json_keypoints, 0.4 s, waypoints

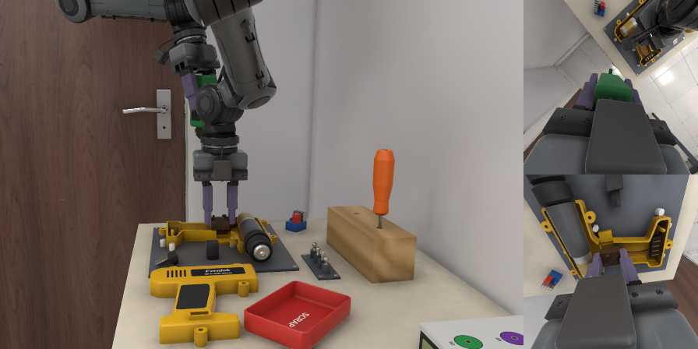R 212 3 42, 0 0 -100, -100 0 0, 33. L 197 172 240, 20 -26 -95, -76 -65 1, 46. Base. Camera 126 -878 297, 18 96 -19, 98 -18 2
{"right": {"points": [212.0, 2.7, 162.2, 238.8, 3.2, 42.3, 186.0, 3.1, 42.1]}, "left": {"points": [172.5, 203.1, 353.4, 171.5, 150.9, 240.4, 221.9, 193.7, 239.6]}, "base": [0.0, 0.0, 0.000]}

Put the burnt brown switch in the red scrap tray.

{"right": {"points": [220.8, -39.0, 203.7, 231.3, -38.5, 83.8, 211.3, -38.5, 83.7]}, "left": {"points": [172.0, 203.4, 354.0, 174.7, 154.2, 240.9, 218.1, 190.8, 240.3]}, "base": [0.2, 0.0, 0.000]}
